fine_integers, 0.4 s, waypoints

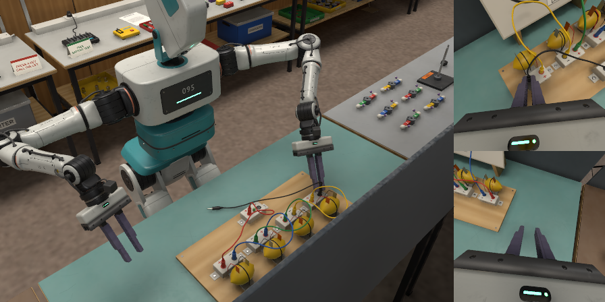R 451 -417 154, 55 11 -83, 20 -98 0, 30. L 554 225 61, 54 -25 -81, -42 -91 -1, 10. Base. Camera 1144 -640 1035, -61 49 -63, 64 77 -2
45119,-41724,15368,-29334,-2938,-9057,2958,55379,22511,6127,28005,-6265,9165,1005,0,0,0

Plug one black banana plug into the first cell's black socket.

45234,-41696,15294,-29391,-2791,-9076,2958,55320,22594,4846,28022,-6231,9037,17,-65,2,-5
